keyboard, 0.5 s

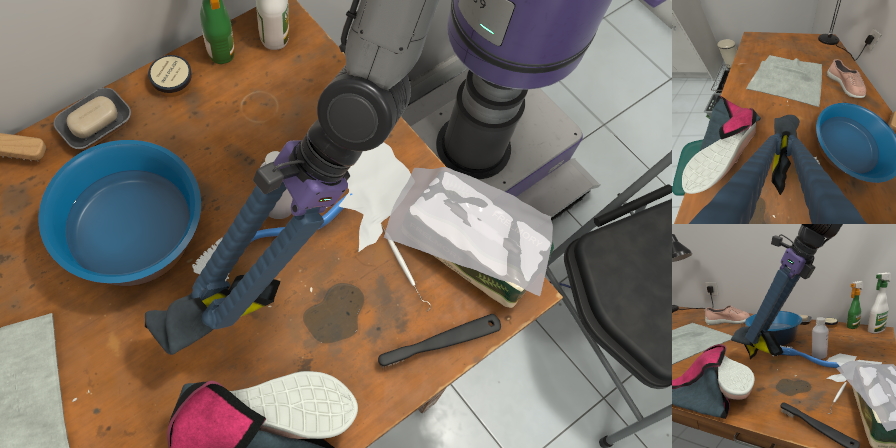R -139 1029 367, -47 84 -26, -46 2 89, 10. Camera 1153, 3 90 43, 100 -3 0

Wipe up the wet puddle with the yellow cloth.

> d109 f10 w20 i2 q11 l2 x5
